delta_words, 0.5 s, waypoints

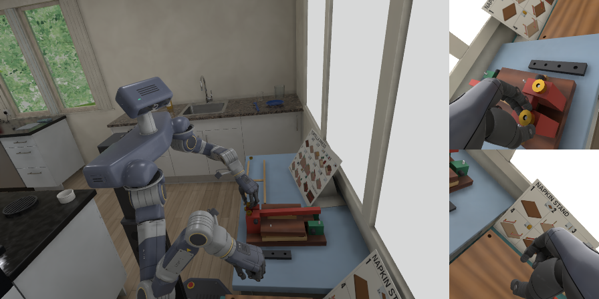R -7 644 493, 0 100 0, 100 0 4, 18, tips 15 24 125, 16 69 125, 7 44 74, -10 40 66, -22 39 59. L 15 749 948, -1 100 0, -69 -1 72, 20, tips 15 -32 125, 25 -67 126, 6 -67 126, -10 -40 65, -21 -39 59. Base. Camera 887, -6 43 90, 99 13 0

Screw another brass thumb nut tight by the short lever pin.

R right 1 near 1 close 1t500499500i500500500m500500500r500500500l500500500 L right 2 cw 6 close 17t503491497i499506498m500504498r500500499l501500498 B500500500
